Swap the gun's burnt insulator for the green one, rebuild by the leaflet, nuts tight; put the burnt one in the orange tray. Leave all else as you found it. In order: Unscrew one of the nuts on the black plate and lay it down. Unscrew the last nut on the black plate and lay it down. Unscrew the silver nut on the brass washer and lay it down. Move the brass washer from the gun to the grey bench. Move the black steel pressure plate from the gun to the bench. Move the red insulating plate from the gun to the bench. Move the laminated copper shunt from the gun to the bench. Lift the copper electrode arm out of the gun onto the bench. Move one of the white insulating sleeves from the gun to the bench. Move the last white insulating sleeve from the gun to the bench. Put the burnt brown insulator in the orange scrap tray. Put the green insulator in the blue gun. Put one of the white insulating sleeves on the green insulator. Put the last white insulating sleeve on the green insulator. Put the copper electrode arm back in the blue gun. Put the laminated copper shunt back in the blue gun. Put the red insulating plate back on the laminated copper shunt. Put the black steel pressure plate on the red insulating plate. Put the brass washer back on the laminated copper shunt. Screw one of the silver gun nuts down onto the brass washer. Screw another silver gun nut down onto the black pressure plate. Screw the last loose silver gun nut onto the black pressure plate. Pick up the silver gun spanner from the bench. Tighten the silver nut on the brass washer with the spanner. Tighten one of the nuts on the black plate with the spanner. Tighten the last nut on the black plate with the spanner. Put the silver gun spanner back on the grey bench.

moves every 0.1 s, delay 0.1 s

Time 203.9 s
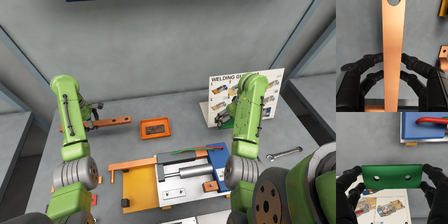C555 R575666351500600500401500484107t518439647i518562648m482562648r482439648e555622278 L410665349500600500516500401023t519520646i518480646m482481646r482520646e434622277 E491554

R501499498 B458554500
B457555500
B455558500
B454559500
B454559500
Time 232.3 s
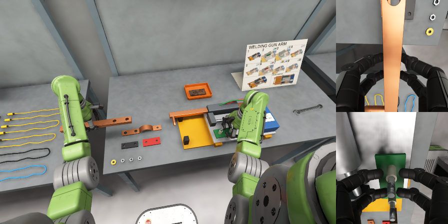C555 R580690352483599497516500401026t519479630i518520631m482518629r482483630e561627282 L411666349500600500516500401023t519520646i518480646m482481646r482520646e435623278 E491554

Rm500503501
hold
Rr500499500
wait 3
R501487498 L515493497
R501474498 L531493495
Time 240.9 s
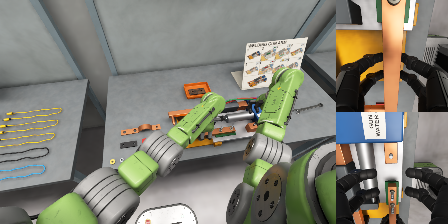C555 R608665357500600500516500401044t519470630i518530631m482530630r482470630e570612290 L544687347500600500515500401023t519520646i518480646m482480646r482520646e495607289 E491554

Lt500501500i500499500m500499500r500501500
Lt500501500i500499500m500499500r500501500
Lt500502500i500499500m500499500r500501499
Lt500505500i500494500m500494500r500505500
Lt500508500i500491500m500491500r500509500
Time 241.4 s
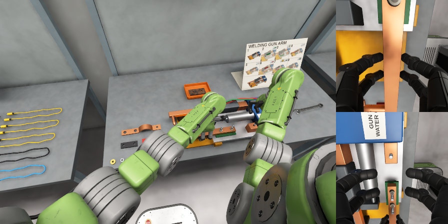C555 R609665357500600500516500401044t519470630i518530631m482530630r482470630e570612291 L544687348500600500515500401032t519524646i518476646m482476647r482524646e495606290 E491554

Li500493500r500507500
Lm500496500
hold
hold
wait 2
L498487498
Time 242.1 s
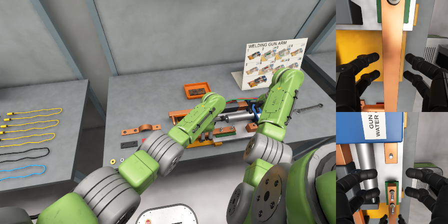C555 R609665357500600500516500401044t519470630i518530631m482530630r482470630e570612291 L544687347500600500515500401045t519531646i518469646m482469647r482530646e495606290 E491554

L498474498
L496462498
L490459498e493499495
L473464497e483510494
R497499499 L454476497
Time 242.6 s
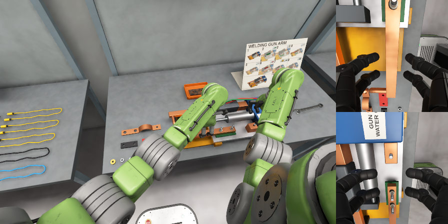C555 R608666357500600500516500401044t519470630i518530631m482530630r482470630e570612291 L539671347500600501515501401045t519531646i518469646m482469647r482531646e490609287 E491554

R485500500 L439488497
R470501500 L432494497
R454502501 L430497496
R443503501 L430497496
R437504502 L431498496
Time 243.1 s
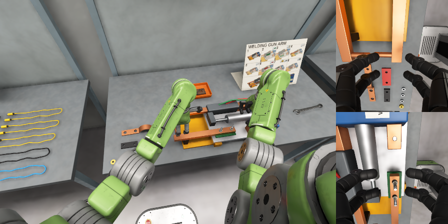C555 R592667358500600500516500401044t519470630i518530631m482530630r482470630e562616288 L507667346501600501515500401045t519531646i518469646m482469647r482531646e471619278 E491554

R435504502 L431498497
R434505502500499501500 L431498497
R434505502 L431498497e473507489
R434506502 L431498496e475507491
R434506503e480503501 L430498496e476506493
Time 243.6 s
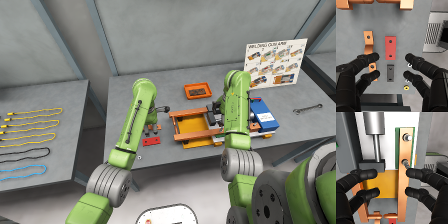C555 R559669360500600500517500401044t519470630i518530631m482530630r482470630e550619284 L473666345501600500515500401045t519531646i518469646m482469647r482531646e457623272 E491554

R434507503 L430497497e477503495
R434509502e489501503 L430497497e478502498
R435511502 L431498496e479499499
R435511503 L431497495
R436512503 L432498492
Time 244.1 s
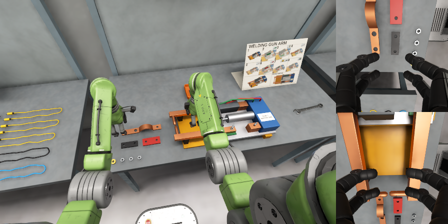C555 R525674362501600500517499401044t519470630i518530631m482530630r482470630e540620287 L438664344501600500515500401045t519531646i518469646m482469647r482531646e446623270 E491554

R437513502500499501500 L433497488
R436514502 L435498482
R436515503 L437498476
R437519503 L439498469e483496487
R440522503 L443498463
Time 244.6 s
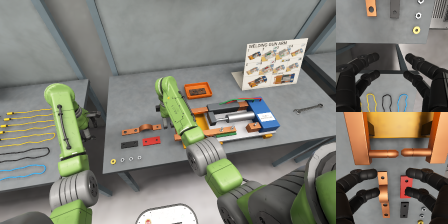C555 R496682364501600499518499402044t519470630i518530631m482530630r482470630e529620293 L408663336501600500515500401045t519531646i518469646m482469647r482531646e437623268 E491554

R444526502502499501500 L448499457
R449527502 L452500453
R459523502 L456499449e492499479
R471516502 L460499446e495496478
R486509501 L463499443
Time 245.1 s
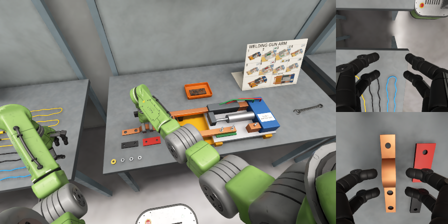C555 R469695365501600499519499402044t519470630i518530631m482530630r482470630e512615303 L381663310500600501515500401045t519531646i518469646m482469647r482531646e432621255 E491554

R497502501 L464500443
L464499444499499501500
R502499500 L466500446
L471500455
L478500466
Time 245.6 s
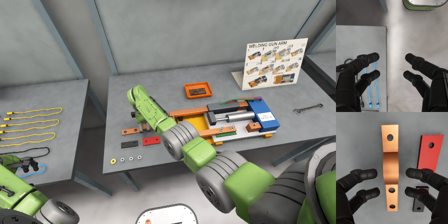C555 R468696366500600500519500402044t519470630i518530631m482530630r482470630e511615304 L362663283500600500516500401045t519531646i518469646m482469647r482531646e427622248 E491554

L488499482
L497499493
L502499499500500500500
hold
hold
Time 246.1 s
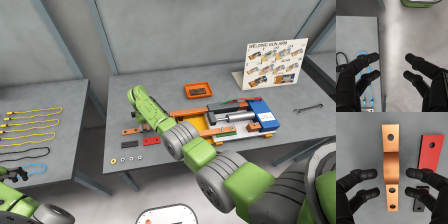C555 R468696366500600500519500402044t519470630i518530631m482530630r482470630e511615303 L359663279500600500516500401045t519531646i518469646m482469647r482531646e426622247 E491554

hold
L500499499
R502500499
R503500499
hold
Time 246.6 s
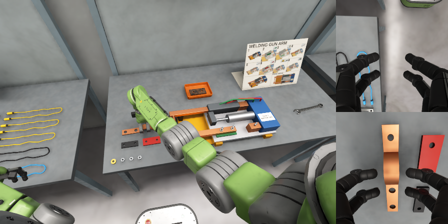C555 R468696366500600500519500402044t519470630i518530631m482530630r482470630e511615303 L359664279500600500516500401045t519531646i518469646m482469647r482531646e426622247 E491554

hold
hold
hold
R501506499
R501514499
R502518499
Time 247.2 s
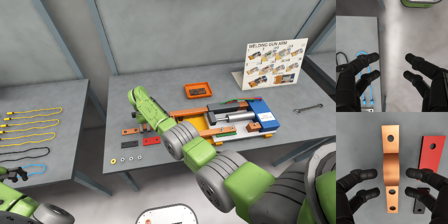C555 R468699366500600500519500402044t519470630i518530631m482530630r482470630e511615304 L359663279500600500516500401045t519531646i518469646m482469647r482531646e426622247 E491554

R502515500e495490508
R501509499e496491506
R501502499e498496503
Re500500501
Rt500504500i500497500m500497500r500502500
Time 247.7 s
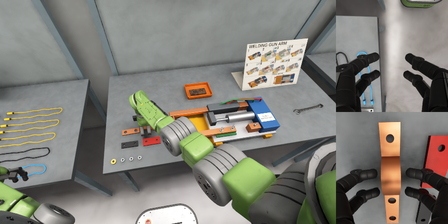C555 R468704366500600500519500402044t519470630i518530631m482530630r482470630e510613306 L359664279500600500516500401045t519531646i518469646m482469647r482531646e426622247 E491554

Rt500510500i500491500m500492500r500508500
Rt500512500i500488500m500488500r500512500
Rt500509500i500488500m500488500r500512500
Rt500496499i500499498m500499499r500501499
Rt500501496i500490493m500491494r500508494
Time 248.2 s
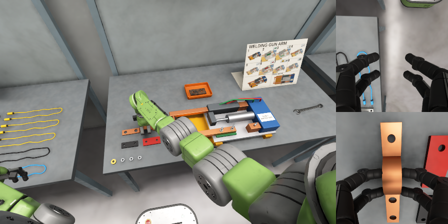C555 R468704366500600500519500402027t519479631i518521632m482521631r482479631e510613306 L359664279500600500516500401045t519531646i518469646m482469647r482531646e426623247 E491554

Rt500509493i500481487m500482488r500518488
Rt500513493i500478486m500479487r500523486
Ri500480489m500480489r500522488
hold
hold
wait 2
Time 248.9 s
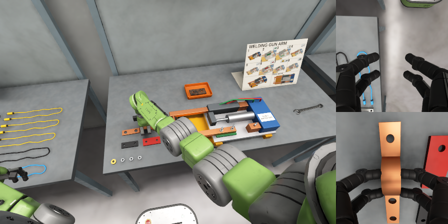C555 R469704365500600500519500402024t519478629i518519628m482519628r482479629e510613306 L359664279500600500516500401045t519531646i518469646m482469647r482531646e426623247 E491554

R501497500
R501496500
hold
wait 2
R501493499
R502486499e503503497
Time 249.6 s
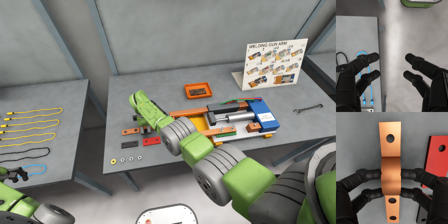C555 R469703366500600500519500402024t519479629i518519628m482519629r482479629e510613306 L359664279500600500516500401045t519531646i518469646m482469647r482531646e426623247 E491554

R505476498e508509492
R511466497
R523457497
R535451497
R548453496
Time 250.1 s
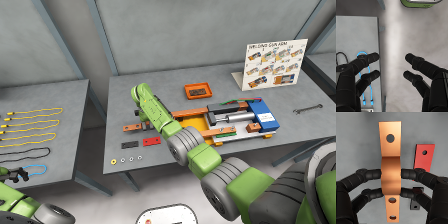C555 R477687365500600501519501402024t519479629i518519628m482519629r482479629e518619299 L359665279501600500516500401045t519531646i518469646m482469647r482531646e427623247 E491554

R557459496
R565471495
R568479495498501499500
R571483494
R570484495
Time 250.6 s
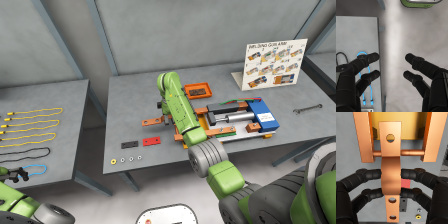C555 R508672363500600500518501402024t519479629i518519628m482519629r482479629e534621290 L359665279500600500516500401045t519531646i518469646m482469647r482531646e426623247 E491554

R571485494
R571487494
R572490494e524492491 Le500501500
R573493495
R572496495500501500500
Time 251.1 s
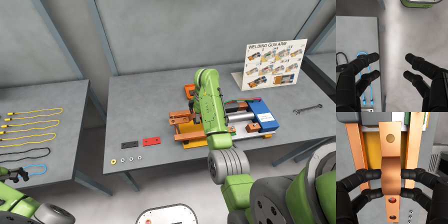C555 R540668361500600500518500402024t519479629i518519628m482519629r482479629e544620285 L359665279500600500516500401045t519531646i518469646m482469647r482531646e426624247 E491554

R572499494
R572499494
R572499494
R571498494i500481490r500522486
R570499494
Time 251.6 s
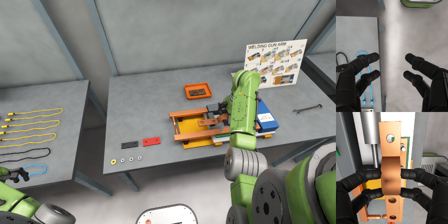C555 R579668358499600500517500401024t519479629i518519628m482519629r482479629e558617285 L359665279500600500516500401045t519531646i518469646m482469647r482531646e425624247 E491554

R560501495
R546504496
R527509497
R512513498
R502509499
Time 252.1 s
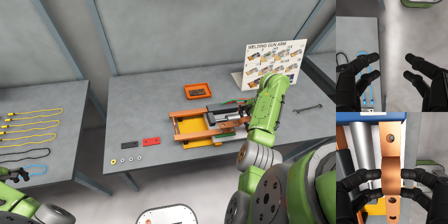C555 R599671357499600500517500401024t519479629i518519628m482519629r482479629e565616288 L358665279500600500516500401045t519531646i518469646m482469647r482531646e425624247 E491554

R500502498
hold
hold
R500498499
hold
R499499500
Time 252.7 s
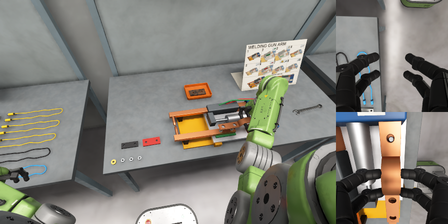C555 R599673357500600500517500401024t519479629i518519628m482519629r482479629e565618287 L359665279500600500516500401045t519531646i518469646m482469647r482531646e425624247 E491554

R499500499
hold
hold
hold
R499501499500501500500i500481491
R499505498
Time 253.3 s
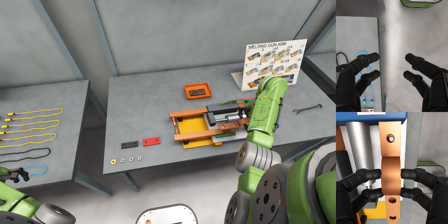C555 R599673357500600500517500401024t519479629i518519628m482519629r482479629e565618287 L359665279500600500516500401045t519531646i518469646m482469647r482531646e425624247 E491554

R499508498
R500508498
R500504499
R500500499
hold
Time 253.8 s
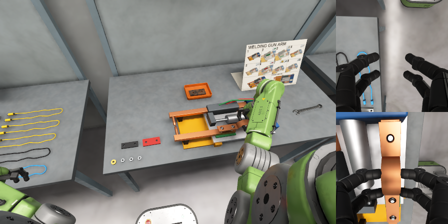C555 R599678356500600500516500401024t519479629i518519629m482519629r482479629e565620287 L359665279500600500516500401045t519531646i518469646m482469647r482531646e425624247 E491554

hold
R500503499
R500508499
R500511498
R500510499
R500505499
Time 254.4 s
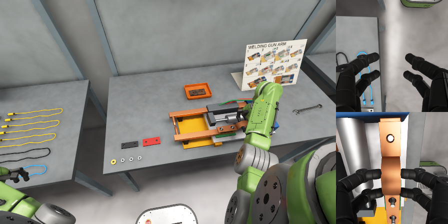C555 R599682356500600500516500401024t519479629i518519629m482519629r482479629e565621287 L359665279500600500516500401045t519531646i518469646m482469647r482531646e425624247 E491554

hold
hold
hold
R500499499
R500502499t500509496i500486494m500485492r500518490
Rt500503499i500495499m500494498r500507498
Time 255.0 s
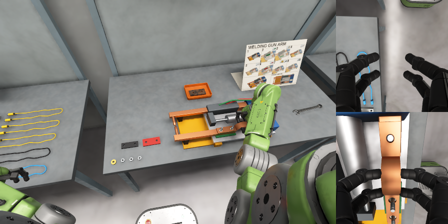C555 R599683356500600500516500401024t519478629i518519629m482519629r482479629e565622287 L359665279500600500516500401045t519531646i518469646m482469647r482531646e425624247 E491554

R500500499t500499500i500499500m500500501r500500501
Ri500501499m500501500r500499500
Rt500498499i500501499m500501499r500498499
Rt500498499i500502499m500502499r500498499
Rt500494502i500506500m500506500r500495500
Rt500494502i500509501m500509501r500493501
